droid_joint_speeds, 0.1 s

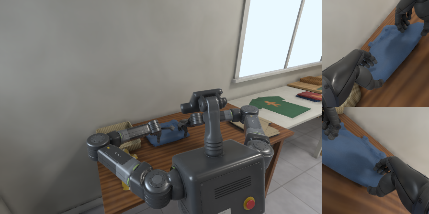R joints 110 42 -96 115 45 -72 79, 588 -122 45, 20 1 -98, 98 6 20, 52, tips 15 13 124, 21 80 125, 4 80 125, -13 81 122, -27 83 109. L joints 113 38 -98 113 51 -61 69, 577 60 54, 19 -6 -98, -92 33 -20, 52, tips 15 -13 124, 21 -80 125, 4 -80 126, -13 -81 122, -28 -83 109. Torso joints 130. Base. Camera -303 322 701, 86 -28 -41, -33 -94 -5

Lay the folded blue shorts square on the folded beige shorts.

[-0.09, 0.01, -0.03, 0.01, -0.12, 0.03, 0.05, 0.45, 0.000, 0.000, 0.000, 0.000, 0.000, 0.000, 0.000, 0.000, 0.000, 0.000, 0.000, 0.000, 0.000, 0.000, 0.000, -0.16, -0.02, -0.04, 0.00, -0.22, 0.03, 0.10, 0.46, 0.000, 0.000, 0.000, 0.000, 0.000, 0.000, 0.000, 0.000, 0.000, 0.000, 0.000, 0.000, 0.000, 0.000, 0.000, 0.001, 0.000, 0.000, 0.00]
